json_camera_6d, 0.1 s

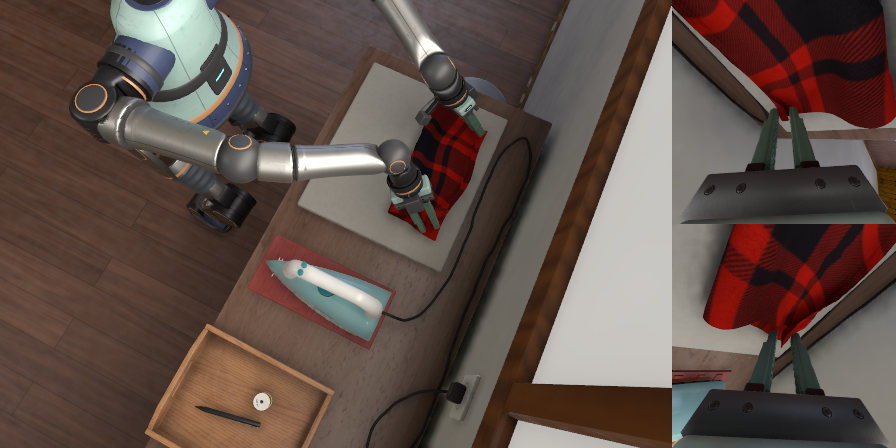R 205 2 1158, 42 57 71, 91 -28 -31, 20. L 330 -225 1229, 54 36 76, -46 -63 63, 16. Camera 2002, 1 -28 -96
{"right": {"position": [0.205, 0.002, 1.158], "rotation": [-0.020, -0.773, 0.634, 0.906, -0.282, -0.315], "gripper": 0.020}, "left": {"position": [0.330, -0.225, 1.229], "rotation": [-0.705, 0.686, 0.177, -0.458, -0.632, 0.625], "gripper": 0.016}}

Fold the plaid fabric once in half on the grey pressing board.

{"right": {"position": [0.205, 0.002, 1.158], "rotation": [-0.022, -0.773, 0.634, 0.906, -0.283, -0.314], "gripper": 0.022}, "left": {"position": [0.330, -0.225, 1.228], "rotation": [-0.706, 0.686, 0.177, -0.457, -0.632, 0.626], "gripper": 0.020}}
